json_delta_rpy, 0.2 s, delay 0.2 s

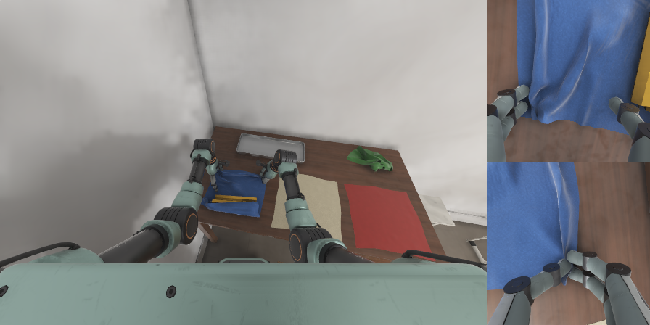R 552 -100 818, 19 27 -94, 96 -23 13, 0, tips 0 -6 142, 12 6 144, -12 5 144. L 540 135 820, -6 -11 -99, -100 4 6, 104, tips 0 61 146, 12 -58 147, -12 -62 146. Base. Head 0 55. Camera 124 0 1558, 57 0 -82, 0 -100 0

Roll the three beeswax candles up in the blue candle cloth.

{"left": {"position": {"x": 2.9, "y": 1.6, "z": 0.2}, "rotation": {"roll": 0.1, "pitch": 0.2, "yaw": -1.3}, "grip": 0.70, "thumb": {"thumb_x": 0.0, "thumb_y": -4.1, "thumb_z": 0.0}, "index": {"index_x": 0.0, "index_y": 3.0, "index_z": 0.0}, "middle": {"middle_x": 0.0, "middle_y": 2.6, "middle_z": 0.0}}}
